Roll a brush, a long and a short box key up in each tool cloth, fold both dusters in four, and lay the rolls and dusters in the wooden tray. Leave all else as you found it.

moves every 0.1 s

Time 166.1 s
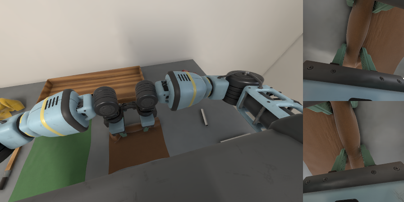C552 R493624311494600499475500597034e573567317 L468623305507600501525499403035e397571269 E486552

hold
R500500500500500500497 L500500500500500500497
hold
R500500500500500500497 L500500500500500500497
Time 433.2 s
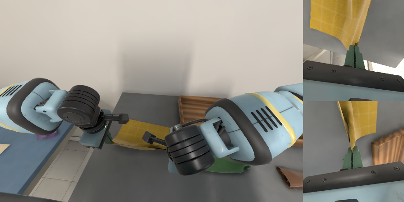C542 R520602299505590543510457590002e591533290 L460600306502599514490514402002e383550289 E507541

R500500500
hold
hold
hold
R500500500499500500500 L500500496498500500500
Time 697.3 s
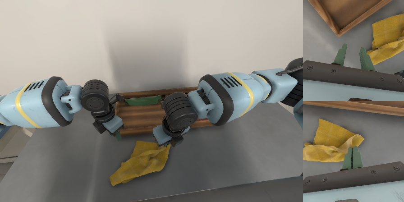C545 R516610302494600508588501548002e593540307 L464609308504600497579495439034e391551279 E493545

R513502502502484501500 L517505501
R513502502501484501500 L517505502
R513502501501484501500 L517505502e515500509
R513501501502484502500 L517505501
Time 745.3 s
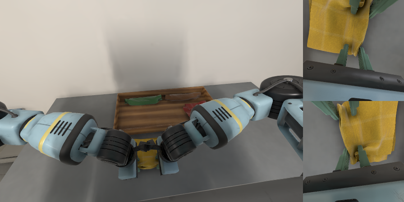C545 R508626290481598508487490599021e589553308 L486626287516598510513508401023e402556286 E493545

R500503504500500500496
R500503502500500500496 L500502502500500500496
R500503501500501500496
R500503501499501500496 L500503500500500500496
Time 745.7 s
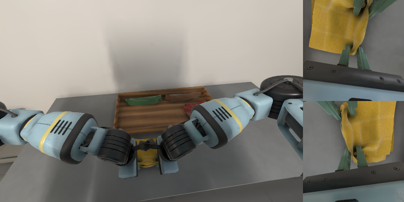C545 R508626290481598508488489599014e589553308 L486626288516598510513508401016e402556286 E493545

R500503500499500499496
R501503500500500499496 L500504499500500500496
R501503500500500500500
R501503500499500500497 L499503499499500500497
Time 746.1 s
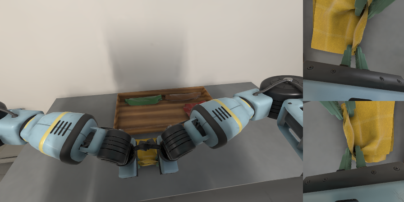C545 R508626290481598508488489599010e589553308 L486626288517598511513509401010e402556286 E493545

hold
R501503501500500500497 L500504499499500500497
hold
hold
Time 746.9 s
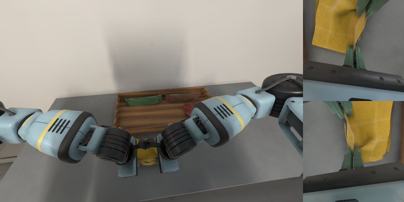C545 R508623290481598509487489599004e590551308 L486623288516598512513510401004e402555286 E493545

R501486504501500500500 L498485504502500501500
R500485506502500500500 L499485505502500500500
R500486507502500500500 L499486507503500500505
R499487507503500500500 L498487508503500501500
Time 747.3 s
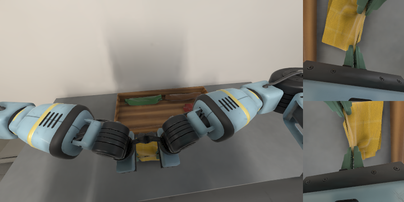C545 R508617293481598511487486598004e591547308 L485617291515598516513514402004e402550286 E493545

R499487508503500500500 L499487508503500501500
R499488508503500500500 L499488508503500500500
R500490507503500500500 L499490507502500500500
R500493505 L499493505502500500500
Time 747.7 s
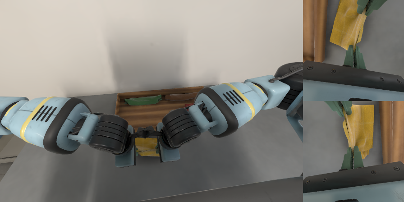C545 R507612296481597516487482598004e591544307 L485612294515597520513518402004e401547286 E493545

R500497503501500500500
R500499501 L500499500
L500500500
hold
R500500500 L499500501
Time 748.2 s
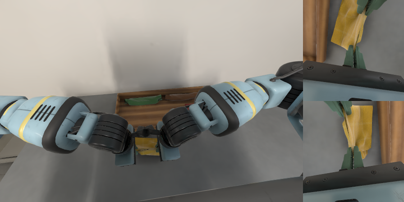C545 R507611297481597516487481597004e591543307 L485611295515597520513519403004e401546286 E493545

R499496503e499494500 L499496503
R499491507501500500500e500490499 L499491507501500501500
R499486511502500500500 L499485511502500501500
R498482514502500500500 L499481514502500500500
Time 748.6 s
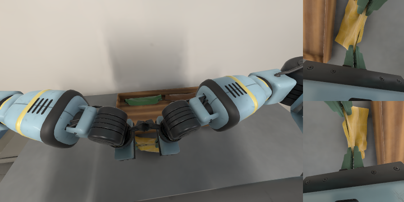C545 R507607301481596518487480597004e591540307 L484607299514597522513521403004e401544286 E493545

R498480515503500500500 L498480515502500500500e498485498
R498478514503500501500 L498479515503500500500e498483498
R498478513502500501500 L499478513503500500500
R499478512502500500500 L499477512502500501500
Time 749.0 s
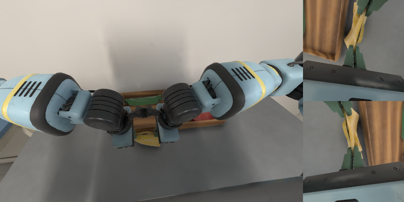C545 R506597307480596521488476596004e592535306 L483597304514596526513524404004e400537285 E493545

R499477510502500500500 L499476511502500501500
R499476509502500500500 L499476510502500500500
R499477511502500500500 L499478511
R499479514502500500500 L499479513502500500500
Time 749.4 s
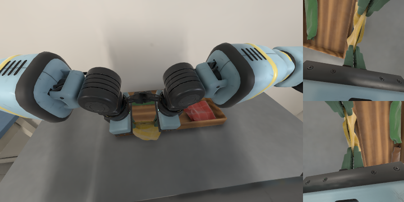C545 R505587311480595524487474596004e593529305 L483587309514595528513526404004e400532284 E493545

R499483518502500500500e500491498 L499484518
R498488522502500500500e500494499 L499488522502500501500
R497494524502500501500e499499500 L498494524
R497497525502500501500e499499500 L498497526502500500500
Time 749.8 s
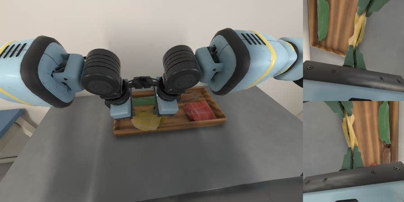C545 R504582321479594526488471595004e593527305 L482582319513595530512529405004e401530284 E493545

R498500526502500500500 L498501526502500500500
R498500527502500500500 L498500526502500500500
R498502526 L498501525502500500500
R498501526502500500500 L498501526
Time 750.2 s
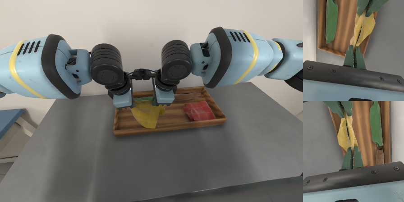C545 R503583333479594528488469594004e591529306 L481582330513594533512531406004e402531285 E493545

R497502525 L498503526502500500500
R497504525502500501500 L498504525e507502504
R498505525502500501500 L498505525502500500500e507501504
R499506525e493503503 L499506525
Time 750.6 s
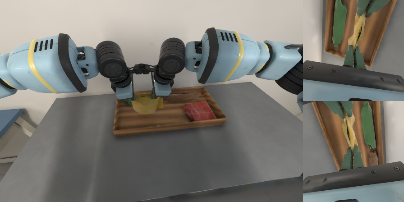C545 R502584343479593530488467594004e589531307 L480584341513593534512533406004e405532287 E493545

R498507525502500500500 L498507524502500500500
R497508524 L498508524
R497509524 L498509524
R498508524502500500500 L498509523501500500500
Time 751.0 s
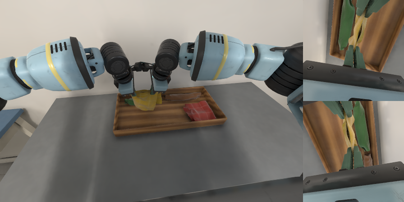C545 R501588354479593531487466593004e585533308 L479588352512593536512534407004e409536289 E493545

R498507519 L499507519502500500500
R499504513 L499504513
R499502507 L499502507
hold
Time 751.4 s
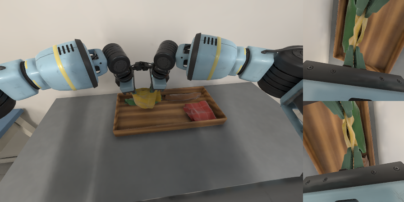C545 R501590359479592532487465593004e583535309 L478589357512592537512535407004e411538290 E493545

R500500500
hold
hold
hold
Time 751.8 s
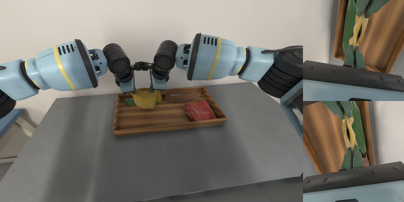C545 R501590359479592532487465593004e583535309 L478589357512592537512536407004e411538290 E493545

hold
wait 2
R500500503501501501500 L500500503
R500501506 L500501505
R499504506 L500504506
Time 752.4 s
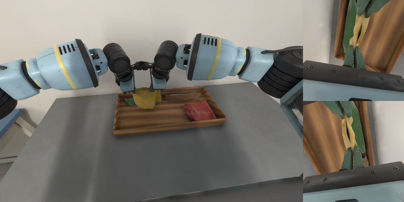C545 R501590360478592533488464593004e583535309 L478589358512592537512536407004e412538290 E493545

R499507505 L500507505
R500509501 L500509501501501500500
R501510496 L501511495
R501511493e504501499 L501511493
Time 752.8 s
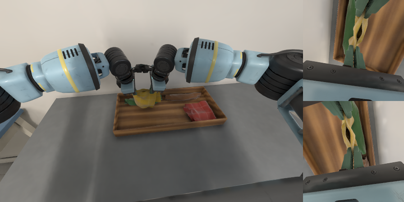C545 R501593361478592533488464593004e582537309 L479593358513592538511536408004e412540290 E493545

R501511492 L501511493
R501511492 L501511493e498501499
R501512493 L501512492
R501511493 L501511492
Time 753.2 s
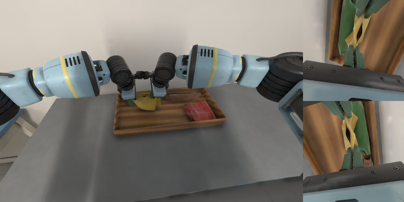C545 R501599358478592533488464592004e584539309 L479598356513592538512536408004e410542290 E493545

R501511493 L500512493
R500508494 L500509495
R501506496 L500506496
R501503498
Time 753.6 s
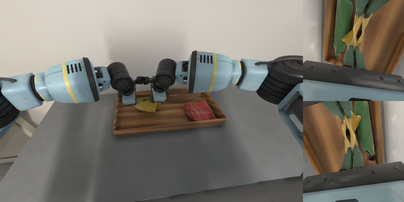C545 R501603355478592533488464592004e585541309 L479602353513592538512536408004e409544290 E493545

hold
L500500500
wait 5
R499503500 L500502500
R499505500 L500505500
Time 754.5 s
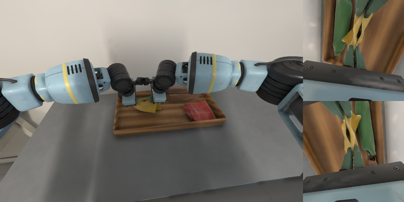C545 R501604355478592533488464593004e585541309 L479603353513592538512536408004e409544290 E493545

R500508500 L500508499500499500500
R500509499 L501509498
R500509495 L501508495
R501507492 L501506492
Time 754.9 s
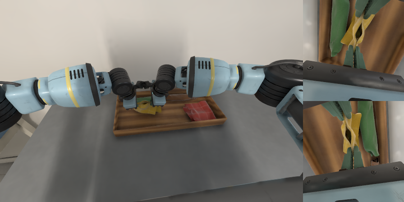C545 R501607353478592533488464592004e585543309 L479607351512592538512536408004e409546289 E493545

R502505491501500500500 L501505491
R501504490 L501505490501500500500
R501504491 L501504490
R501505491501500500500 L501504490
